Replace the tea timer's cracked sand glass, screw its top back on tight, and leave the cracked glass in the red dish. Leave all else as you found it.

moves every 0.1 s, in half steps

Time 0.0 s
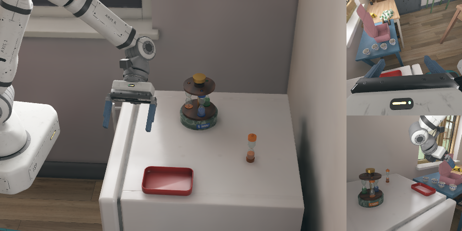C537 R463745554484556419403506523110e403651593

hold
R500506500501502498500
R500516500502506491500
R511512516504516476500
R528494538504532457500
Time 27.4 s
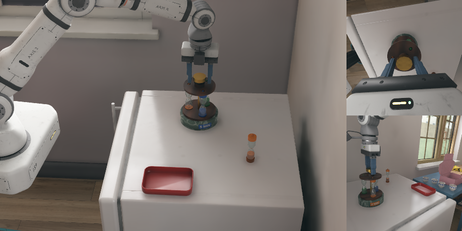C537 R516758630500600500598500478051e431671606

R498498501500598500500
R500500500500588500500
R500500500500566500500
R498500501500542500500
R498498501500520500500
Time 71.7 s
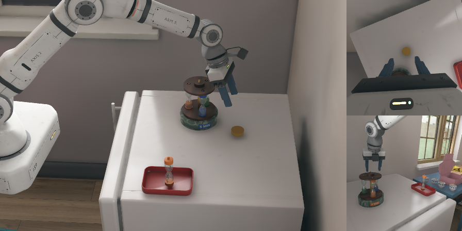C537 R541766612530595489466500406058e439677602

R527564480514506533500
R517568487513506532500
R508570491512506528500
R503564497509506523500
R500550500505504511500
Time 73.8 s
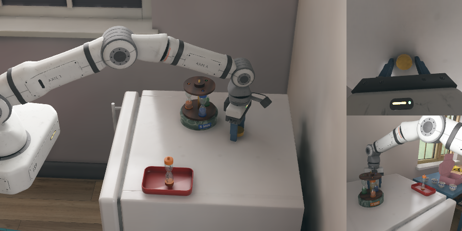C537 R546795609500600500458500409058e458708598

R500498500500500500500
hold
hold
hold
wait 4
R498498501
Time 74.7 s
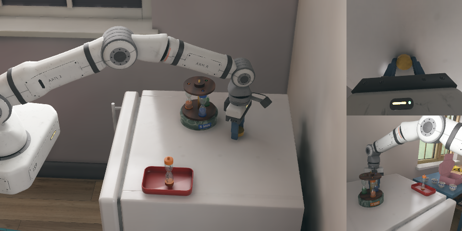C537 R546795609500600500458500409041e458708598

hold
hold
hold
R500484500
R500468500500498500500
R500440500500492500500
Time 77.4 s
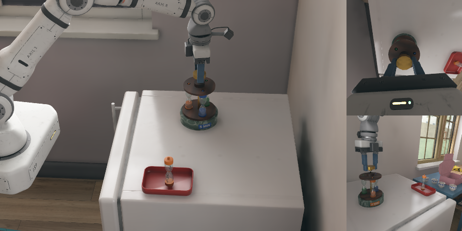C537 R516755630500600500510500400041e430670606

R500506500
R500508500
R500508500
R500498500
hold
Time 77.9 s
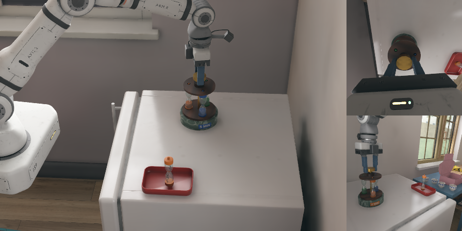C537 R516757630499600500510500400041e431670606

hold
hold
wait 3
R498498501
R496496499
R496498499
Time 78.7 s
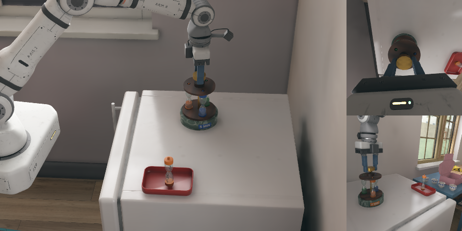C537 R515756630500600500510500400041e430670606

R498502501
R500506500
R500498500
hold
hold
hold
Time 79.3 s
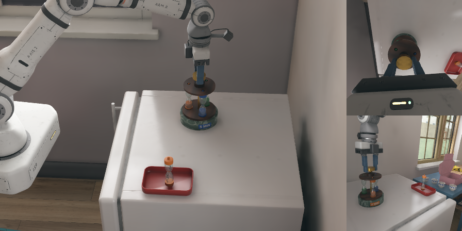C537 R515756630500600500510500400041e430670606

hold
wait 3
R500496500
R500498500
R500504500
R500508500
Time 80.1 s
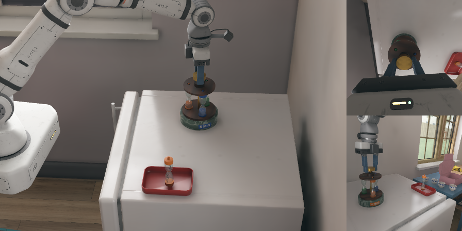C537 R515757630500600500510500400041e430670606

R500498500
hold
hold
hold
hold
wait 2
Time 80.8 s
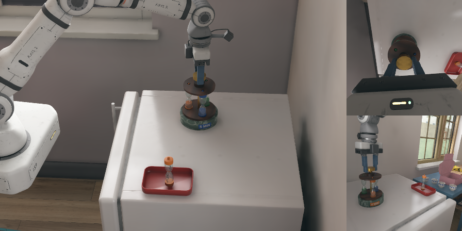C537 R516757630500600500510500400041e430670606

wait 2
R498500499
R498504499
R500506500
R500506500
R498504499
R499506498
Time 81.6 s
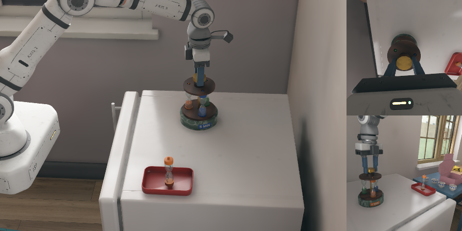C537 R515758630500600500510500400041e431670606

R499508498
R500498500
hold
hold
hold
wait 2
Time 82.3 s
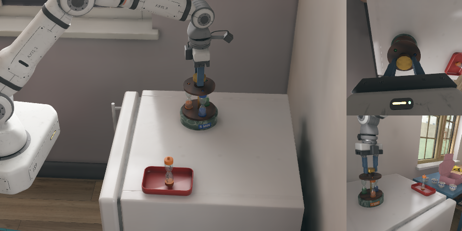C537 R516758630500600500510500400041e431670606

R499498498500512500500
R500498500500530500500
R500498500500556500500
R500498500500578500500
R500498500500594500500
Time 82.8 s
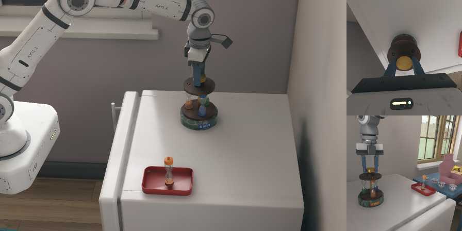C537 R516758630500600500463500407041e431670606

R500498500500604500500
R499498498500608500500
R499498498500608500500
R499498498500606500500
R499498498498606501500
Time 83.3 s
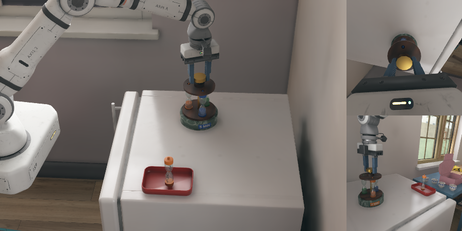C537 R516758630500600501404500472041e431670606

R498498499498608501500
R498498499498608501500
R498498501498608501500
R498498501498608501500
R498498501498606501500
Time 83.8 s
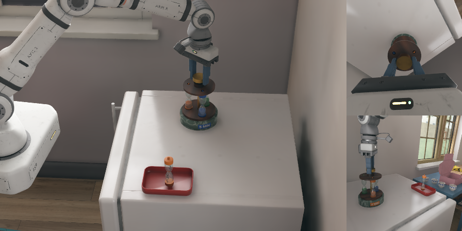C537 R516758630500600501432500574041e431670606

R498498501498606501500
R498498501498608501500
R498498501498608501500
R498498501498608501500
R500498500498608501500
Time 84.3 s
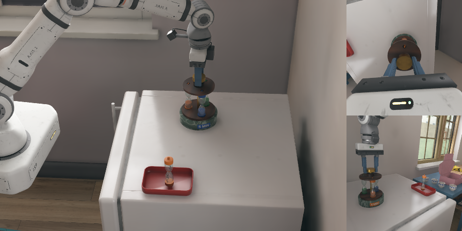C537 R515758630500600500517499599041e430670606

R500498500498608501500
R500498500498606501500
R500498500498606501500
R500498500498608501500
R500498500500608500500
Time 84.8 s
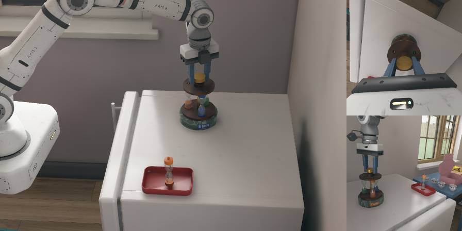C537 R515758630500600500592500538041e430670606

R500498500500608500500
R500498500501608502500
R500498500501606502500
R500498500500600500500
R499498498500590500500
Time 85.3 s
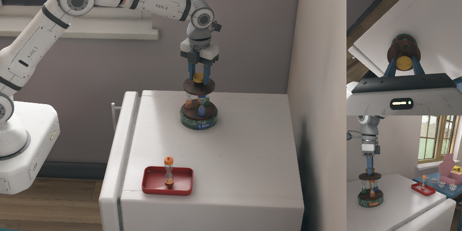C537 R516758631500600500578500437041e430670606

R499498498501566502500
R499500498500542500510
R499500498500520500500
hold
hold
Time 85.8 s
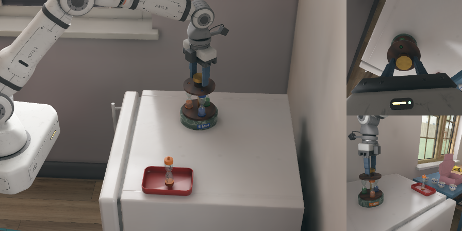C537 R516758630500600500558500419050e431670606

hold
hold
R498500501500498500500
R498500501500486500500
R500498500500470500500
R500498500500446500500
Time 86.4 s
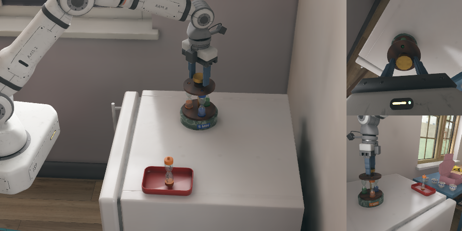C537 R515758630500600500567500426051e430670606

R500500500500422500500
R500500500500406500500
R500500500501398502500
R500500500501394502500
R500500500500392500500
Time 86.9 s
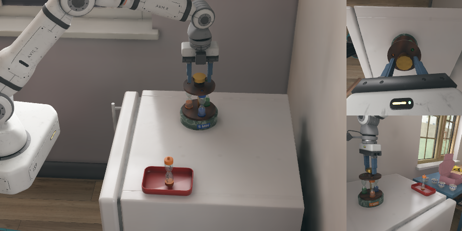C537 R516758630500600500599500514051e431671606

R498498501500392500500
R498498501500392500500
R500500500500392500500
R500500500500394500500
R500500500500394500500
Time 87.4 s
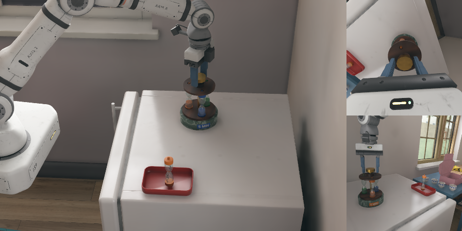C537 R515758630500600500541500591051e430670606

R500498500500392500500
R500498500501392502500
R500500500501394502500
R500502500500394500500
R500500500500392500500
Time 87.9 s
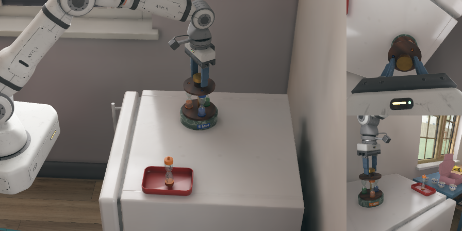C537 R516758630500600500445500583051e431670606

R498498501500392500500
R500500500500392500500
R500500500500392500500
R500498500500394500500
R500498500500394500500
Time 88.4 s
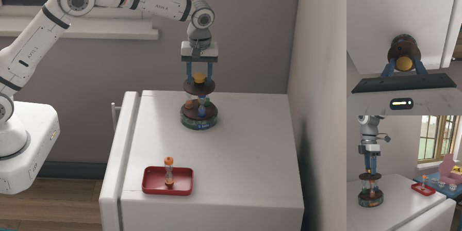C537 R516758630500600500400500507051e431670606

R500498500500392500500
R498500501500392500500
R498500501500394500500
R500500500500394500500
R500500500500394500500
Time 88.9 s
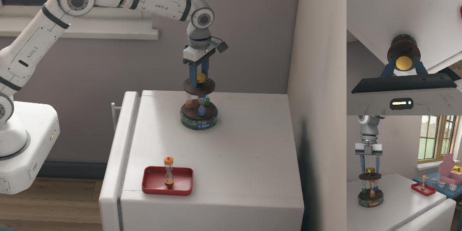C537 R516758630500600500449500414051e431670606

R500500500500400500500
R500498500500410500500
R500498500500434500500
R500500500500460500500
R500500500500480500500
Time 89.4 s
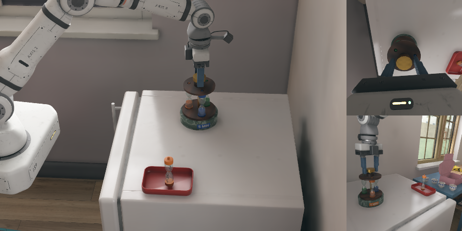C537 R516758631500600500509500400051e431670606

hold
hold
R498500499500502500479
hold
hold
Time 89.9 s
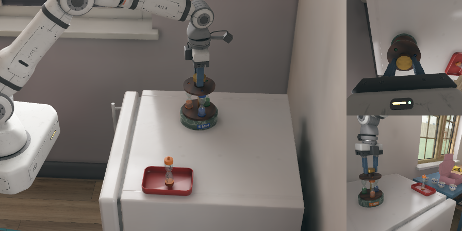C537 R515758630500600500510500400041e430670606

hold
hold
hold
R500498500500512500500
R500498500500528500500
R500498500500556500500
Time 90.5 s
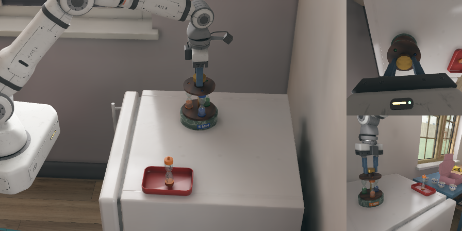C537 R515758630500600500503500400041e430670606

R500500500500580500500
R500500500500594500500
R500498500500602500500
R500498500500608500500
R500500500500608500500
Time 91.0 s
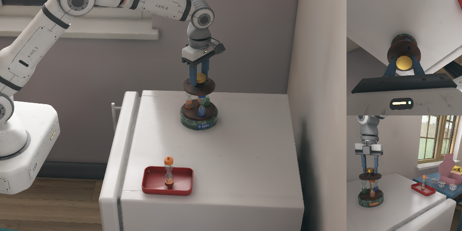C537 R515758631500600500423500437041e431670606

R500500500500608500500
R499500498500608500500
R499500498500606500500
R499500498499606498500
R500500500499608498500
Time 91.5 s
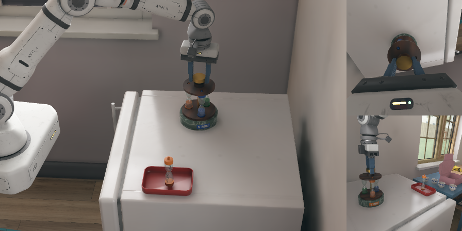C537 R516758631500600500405500531041e431671606

R500500500500608500500
R500500500498608499500
R500500500498608501500
R500500500498608501500
R500500500498606501500
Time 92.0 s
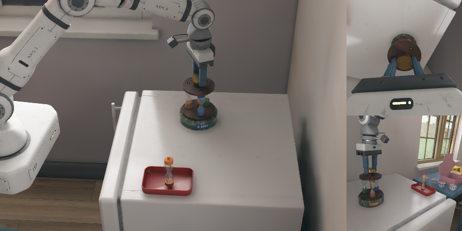C537 R516758630500600501467499594041e431671606

R500500500498606501500
R500500500498608501500
R500500500498608501500
R499500498498608501500
R499500498498608501500
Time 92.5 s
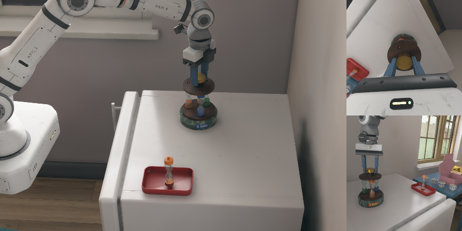C537 R516758630500600501570499572041e431670606

R500500500498608501500
R500500500498606501500
R500500500498606501500
R500500500499608502500
R500500500499608502500
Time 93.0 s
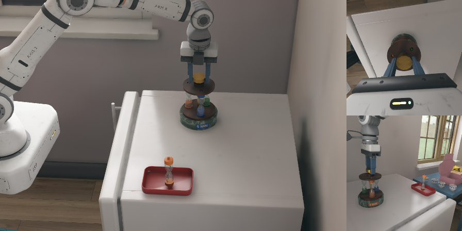C537 R515758630501600500599499489041e430670606

R500500500498600501500
R500500500500590500500
R500500500501566502500
R500498500501540502510
R500498500501520502500
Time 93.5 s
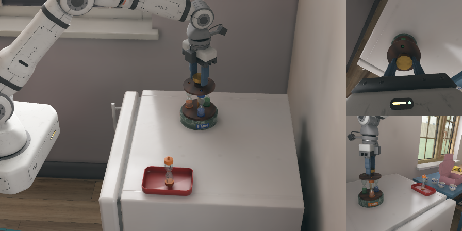C537 R515758630500600500561500421041e430670606

hold
hold
R500500500500498500500
R498500501500486500500
R498500501500470500500
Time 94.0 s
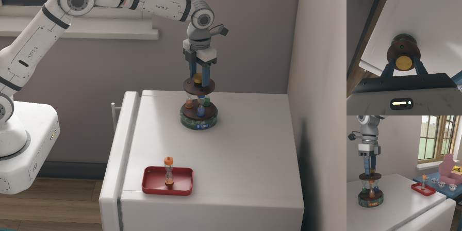C537 R515758630500600500560500420051e431670606

R500500500500446500500
R500500500500422500500
R500500500500406500500
R500498500500396500500
R500498500500392500500
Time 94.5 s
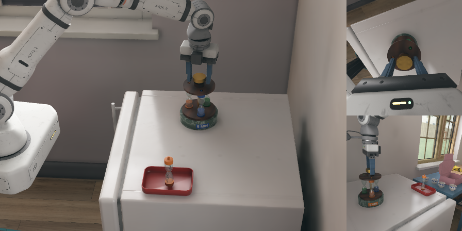C537 R515758630500600500599500484051e431670606

R500500500500392500500
R500500500501394502500
R500500500501394502500
R500500500500392500500
R498500499500392500500
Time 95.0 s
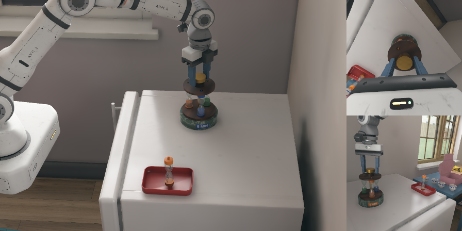C537 R516758630500600500574500568051e431670606

R498498501500392500500
R500500500500394500500
R500500500500394500500
R500500500500392500500
R500498500500392500500
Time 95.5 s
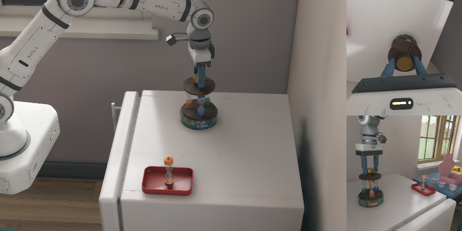C537 R515758630500600500472500596051e430670606

R500498500500392500500
R500500500500394500500
R500500500500394500500
R500500500500392500500
R500500500500392500500
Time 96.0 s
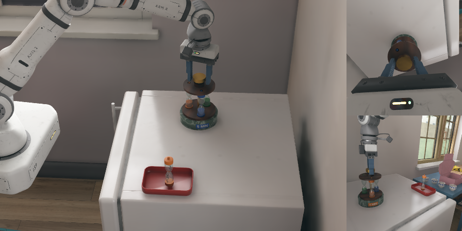C537 R515758630500600500404500527051e431670606

R500500500500392500500
R500498500500394500500
R500498500500394500500
R498500501500392500500
R498500501500392500500
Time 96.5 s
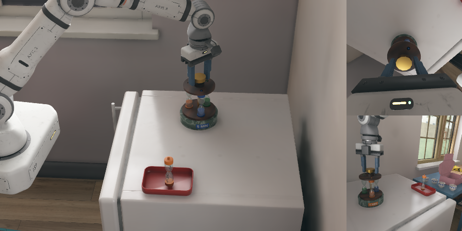C537 R515758630500600500426500433051e431670606

R500500500500394500500
R500498500500400500500
R500500500500412500500
R500500500500434500500
R500500500500458500500
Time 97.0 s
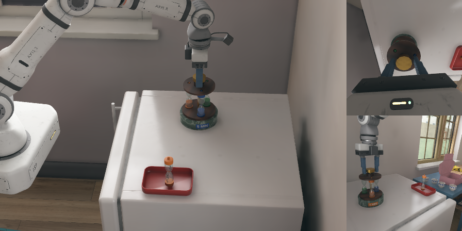C537 R516758630500600500501500400051e431670606

R500498500500480500500
hold
hold
R500500500500502500479
hold
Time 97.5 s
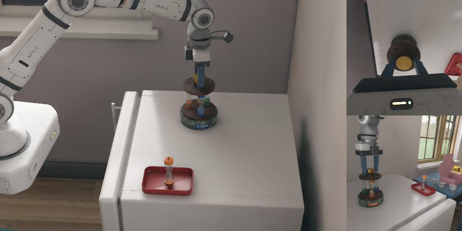C537 R516758630500600500510500400049e431670606

R500500500500500500500
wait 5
R499502498
hold
hold
R499502498500512500500
